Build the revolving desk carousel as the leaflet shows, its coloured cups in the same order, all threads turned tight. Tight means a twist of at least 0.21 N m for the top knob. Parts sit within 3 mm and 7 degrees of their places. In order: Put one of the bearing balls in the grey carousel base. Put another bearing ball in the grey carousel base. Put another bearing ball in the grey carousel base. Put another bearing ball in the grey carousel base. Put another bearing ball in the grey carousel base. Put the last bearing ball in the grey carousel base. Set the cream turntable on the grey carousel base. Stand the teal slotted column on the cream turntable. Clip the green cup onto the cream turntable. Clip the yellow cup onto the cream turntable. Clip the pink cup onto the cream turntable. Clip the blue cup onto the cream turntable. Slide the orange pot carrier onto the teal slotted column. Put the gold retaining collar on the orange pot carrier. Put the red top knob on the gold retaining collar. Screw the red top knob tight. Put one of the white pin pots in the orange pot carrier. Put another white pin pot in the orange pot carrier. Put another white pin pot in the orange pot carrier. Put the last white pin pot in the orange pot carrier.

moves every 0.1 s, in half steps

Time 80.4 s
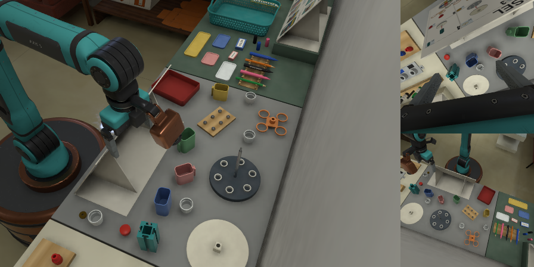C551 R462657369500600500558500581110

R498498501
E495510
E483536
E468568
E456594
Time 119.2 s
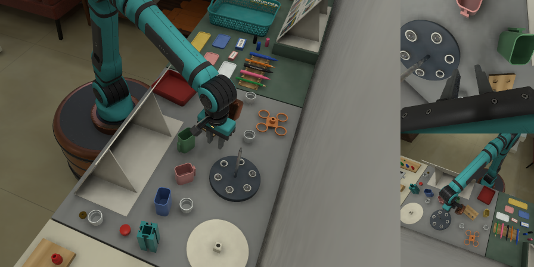C551 R519709409504600502416502554030

R525500648498450504500
R527506647497450504500
R525514635497452503500
R521524613499460503500
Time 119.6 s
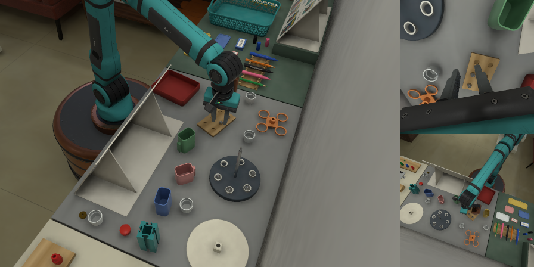C551 R524709435501600500403501526030

R515534579499470502500
R509540545500484500500
R503534520
R501520506
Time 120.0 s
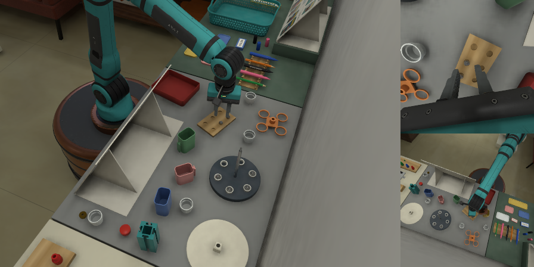C551 R526716445500600499401500513030

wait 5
R498498500
hold
hold
R498512500
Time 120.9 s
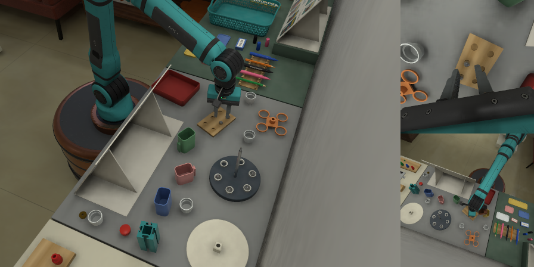C551 R526717445500600500401500513030

R498528500
R498542500
R500544500
R498536500
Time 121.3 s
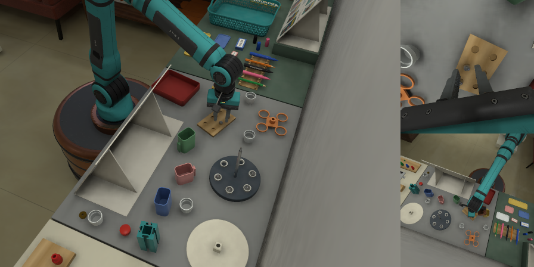C551 R526723445500600500401500513030

R498526500
R498512500
hold
R500500502
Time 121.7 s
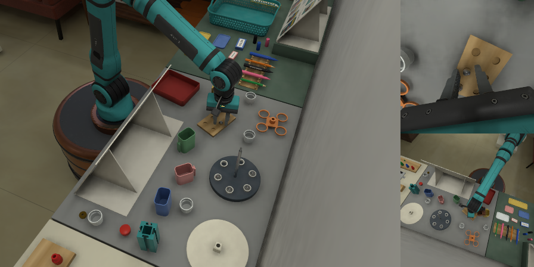C551 R526727445500600500401500513030

R500498502500498500491
hold
R498498500
hold
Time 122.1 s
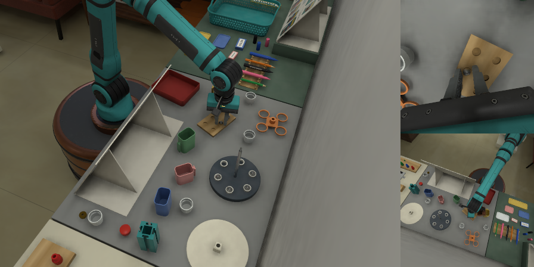C551 R526727445500600500401500512021

R498498500500500500479
hold
hold
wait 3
R499472496
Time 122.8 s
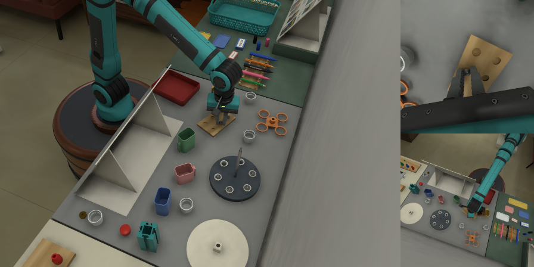C551 R526727445500600500401500512014

R498448488
R499428458
R499428426
R500440385
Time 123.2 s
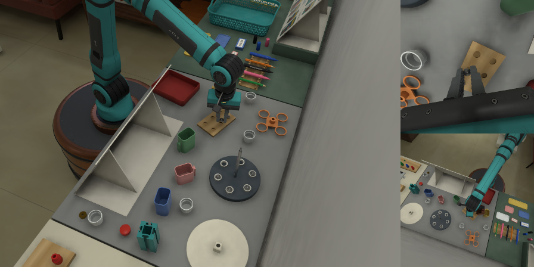C551 R526717439500600500401500512014

R500452359
R500468343
R500482343
R499500361
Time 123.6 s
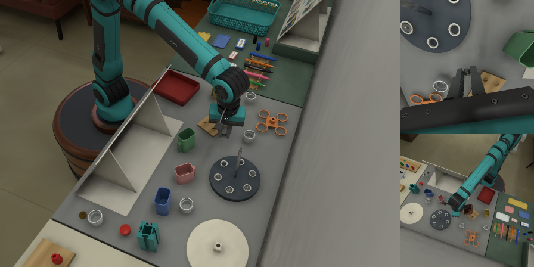C551 R527711413500600501401500512014

R500514387
R499530428
R499536464
R498530488
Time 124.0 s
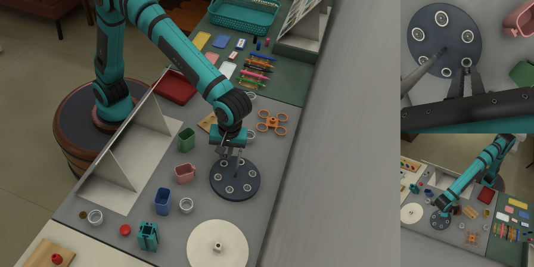C551 R527715397500600500401500512014

hold
hold
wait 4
R501498504
hold
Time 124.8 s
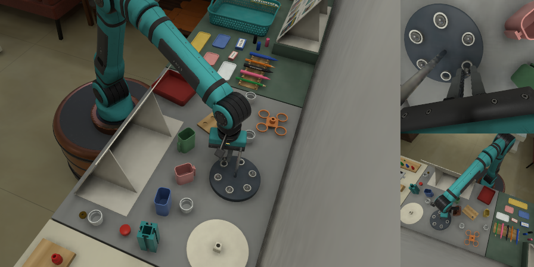C551 R527717397500600500401500512014

hold
hold
R500506500
R500516500
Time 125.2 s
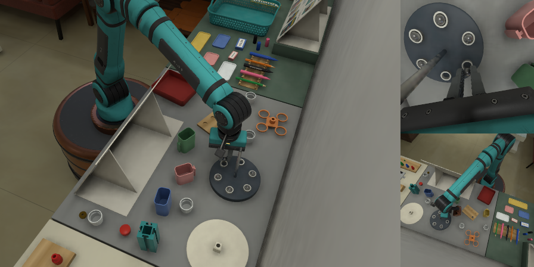C551 R527718397500600500401500512014

R500524500
R498526502
R498520502
R498514502
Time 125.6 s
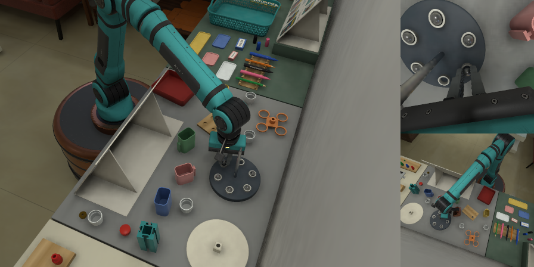C551 R527723397500600500401500512014

R500506502
hold
hold
hold
R498498502500500500510
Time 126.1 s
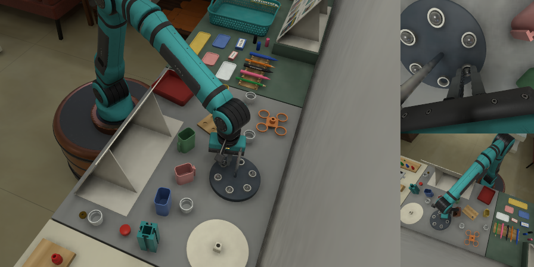C551 R527723397500600500401500512014

hold
hold
hold
R500494502
R500472502
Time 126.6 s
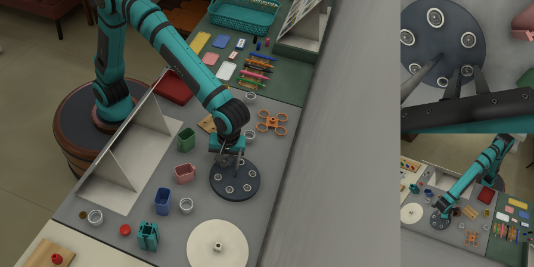C551 R527723397500600500401500512024

R501450508
R502434530
R506436560500500500506
R510446597
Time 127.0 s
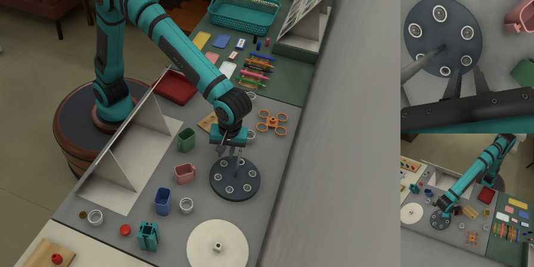C551 R527714401500600500401500512024

R514458627
R517472647
R517484653
R517496653
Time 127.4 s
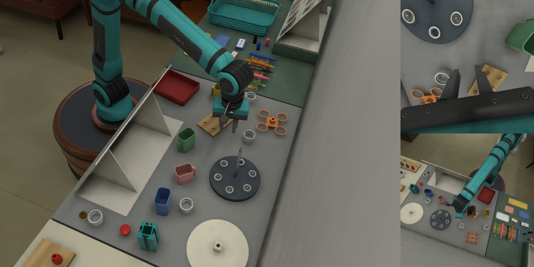C551 R530709425500600499401500512030

R519506649
R515516633
R512528607
R507536568
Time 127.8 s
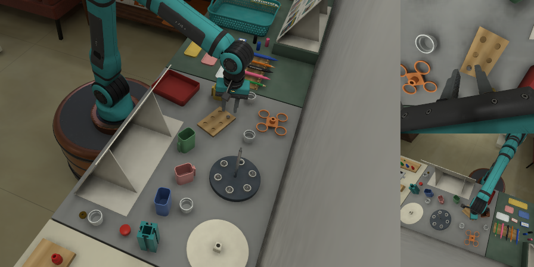C551 R533711448500600499401500512030

R504542534
R500530512
hold
hold
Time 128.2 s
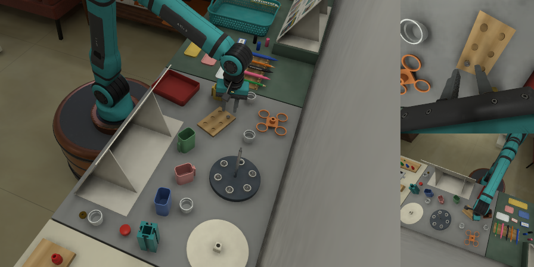C551 R534717453500600500401500512030

hold
hold
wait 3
R498498498
hold
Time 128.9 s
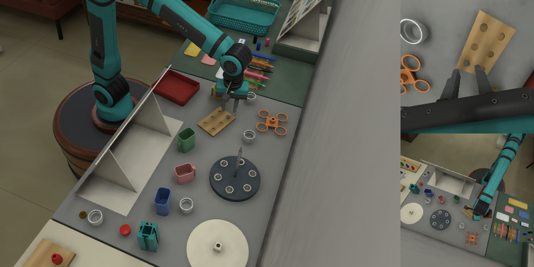C551 R533717453500600500401500512030

hold
hold
R498512502
R498526502
R498540500
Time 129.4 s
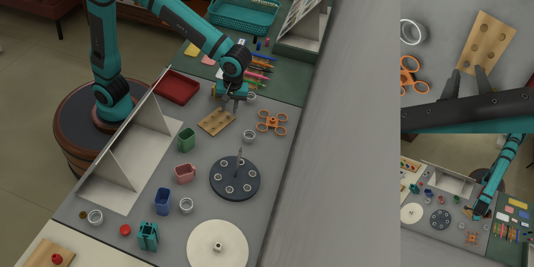C551 R533719453500600500401500512030

R500544500
R498538500
R498526502
R498512500
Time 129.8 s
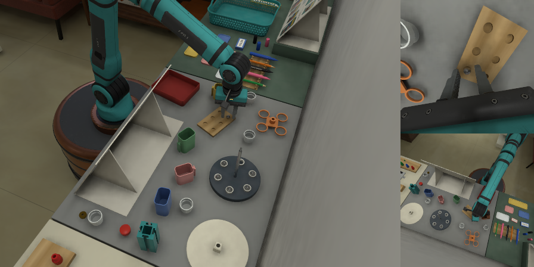C551 R533726453500600500401500512030

hold
hold
R498498500500502498491
hold
